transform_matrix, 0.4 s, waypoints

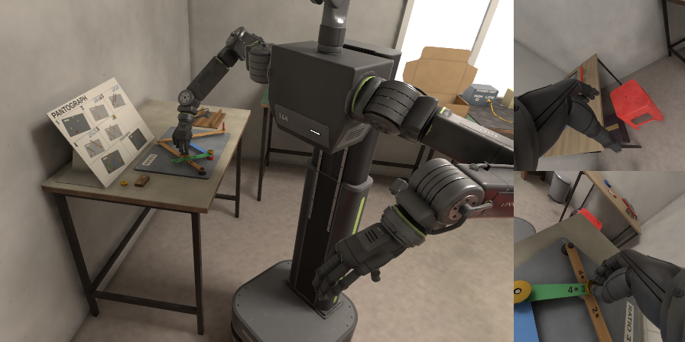R 191 -499 61, 0 0 -100, 76 65 0, 4, tips 12 32 103, 20 48 104, 5 49 104, -8 34 52, -17 33 47. L 397 371 279, 0 0 -100, -87 50 0, 81, tips 13 10 103, 18 -89 104, 3 -90 105, -11 -90 102, -24 -88 86. Base. Camera 764 539 699, -58 -63 -52, -76 65 6
right matrix: -0.645 0.764 -0.001 0.191 0.764 0.645 -0.001 -0.499 0.000 -0.001 -1.000 0.061; gripper: 0.004; thumb: 0.012 0.032 0.103; index: 0.020 0.048 0.104; middle: 0.005 0.049 0.104; ring: -0.008 0.034 0.052; little: -0.017 0.033 0.047
left matrix: -0.498 -0.867 0.001 0.397 -0.867 0.498 -0.001 0.371 0.000 -0.001 -1.000 0.279; gripper: 0.081; thumb: 0.013 0.010 0.103; index: 0.018 -0.089 0.104; middle: 0.003 -0.090 0.105; ring: -0.011 -0.090 0.102; little: -0.024 -0.088 0.086
base: 0.000 0.000 0.000

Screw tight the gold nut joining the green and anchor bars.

right matrix: -0.973 -0.232 -0.007 0.192 -0.232 0.973 -0.002 -0.500 0.007 0.000 -1.000 0.062; gripper: 0.012; thumb: 0.012 0.027 0.105; index: 0.020 0.051 0.105; middle: 0.005 0.052 0.105; ring: -0.009 0.035 0.055; little: -0.017 0.033 0.050
left matrix: -0.486 -0.874 -0.002 0.397 -0.874 0.486 -0.004 0.372 0.005 0.000 -1.000 0.278
base: 0.000 0.000 0.001
